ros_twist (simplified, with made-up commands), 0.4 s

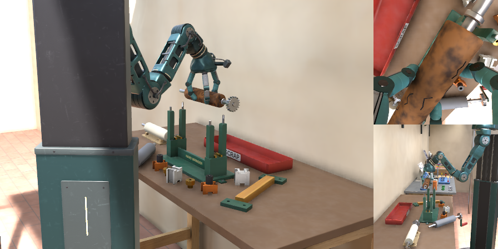R 424 -299 272, 7 -9 -99, -56 82 -12, 63, tips 0 -35 159, 37 21 153, -37 21 153. Base. Camera -1237 -259 574, 97 2 -24, 2 -100 1

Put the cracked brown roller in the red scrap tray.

twist: {linear: {x: -0.001, y: -0.001, z: 0.000}, angular: {x: 0.00, y: -0.01, z: 0.00}}
gripper: {position: 0.048}
thumb: {thumb_x: 0.000, thumb_y: 0.000, thumb_z: 0.000}
index: {index_x: 0.000, index_y: 0.000, index_z: 0.000}
middle: {middle_x: 0.000, middle_y: 0.000, middle_z: 0.000}
cmd_vel: {linear: {x: 0.255, y: -0.013}, angular: {z: -0.272}}
